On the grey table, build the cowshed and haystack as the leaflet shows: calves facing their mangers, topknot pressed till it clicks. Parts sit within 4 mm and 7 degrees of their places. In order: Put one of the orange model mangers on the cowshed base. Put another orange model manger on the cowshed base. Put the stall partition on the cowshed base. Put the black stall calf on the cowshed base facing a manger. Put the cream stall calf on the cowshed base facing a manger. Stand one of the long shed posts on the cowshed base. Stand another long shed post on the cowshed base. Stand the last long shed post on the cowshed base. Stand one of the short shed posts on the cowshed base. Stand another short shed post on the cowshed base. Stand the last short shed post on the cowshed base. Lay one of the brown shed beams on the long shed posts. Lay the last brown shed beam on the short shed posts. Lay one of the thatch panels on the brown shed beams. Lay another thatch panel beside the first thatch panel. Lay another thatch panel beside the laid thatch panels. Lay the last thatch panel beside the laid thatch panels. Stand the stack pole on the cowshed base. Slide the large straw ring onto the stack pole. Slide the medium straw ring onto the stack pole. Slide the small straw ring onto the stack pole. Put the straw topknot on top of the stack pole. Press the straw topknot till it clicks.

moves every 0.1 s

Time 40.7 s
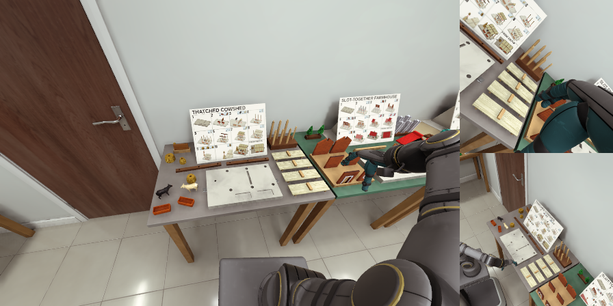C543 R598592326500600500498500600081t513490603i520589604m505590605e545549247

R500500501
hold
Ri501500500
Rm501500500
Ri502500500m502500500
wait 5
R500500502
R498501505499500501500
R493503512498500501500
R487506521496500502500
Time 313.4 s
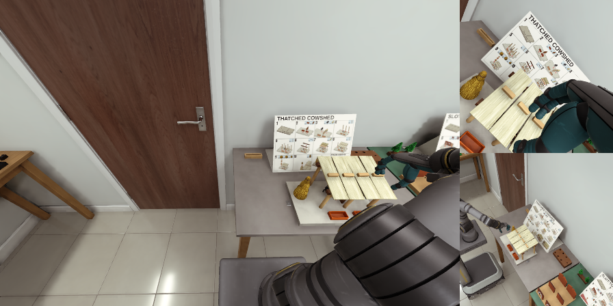C543 R612589322500600500498500600040t512513604i520566606m506566605e544548264

done
